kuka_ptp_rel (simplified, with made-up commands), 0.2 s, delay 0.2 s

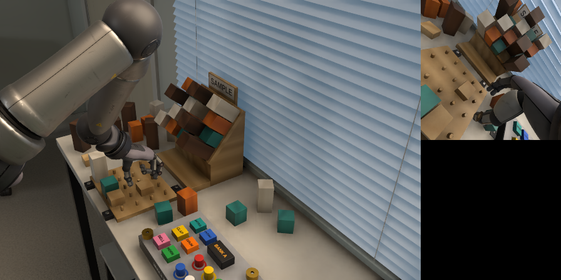R joints 124 5 41 132 50 59 -39, 379 18 804, 1 0 -100, 100 -1 1, 48, tips 13 8 105, 20 69 105, 5 69 105, -9 35 52. Torso joints 707. Base. Camera 73 -740 1390, 47 71 -51, 83 -55 0

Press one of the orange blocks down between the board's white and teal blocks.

PTP_REL {A1 2.80, A2 3.69, A3 -4.89, A4 -5.12, A5 -0.63, A6 -8.89, A7 -7.53}
GRIP(49.2)
